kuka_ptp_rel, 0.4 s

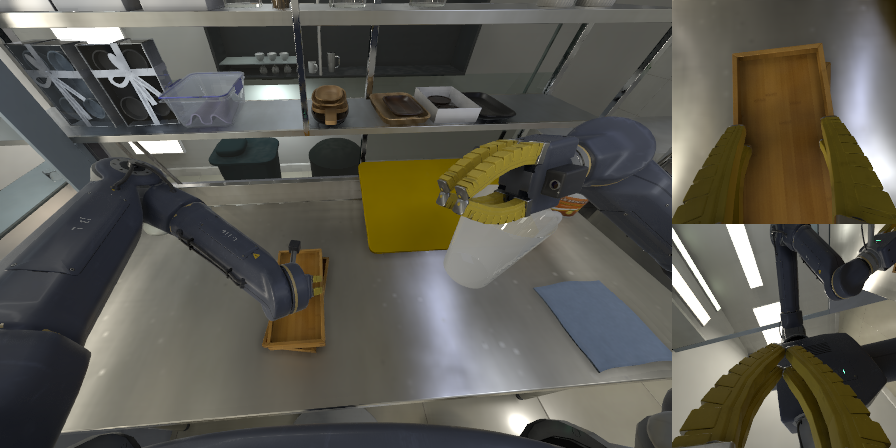R joints 47 63 -28 135 -42 62 43, 315 -147 457, -30 95 -4, -32 -13 -94, 0. L joints 84 22 -120 140 75 -114 -14, 424 95 54, 51 3 -86, 5 -100 0, 88. Camera 100 -2 636, 69 -2 -72, -2 -100 0

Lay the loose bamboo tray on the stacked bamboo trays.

R: PTP_REL {A1 -5.46, A2 -1.13, A3 -8.61, A4 3.69, A5 -3.16, A6 -18.61, A7 12.14}
R: GRIP(0.3)
L: PTP_REL {A1 0.29, A2 0.14, A3 0.25, A4 0.08, A5 0.41, A6 0.43, A7 -0.47}
L: GRIP(71.2)
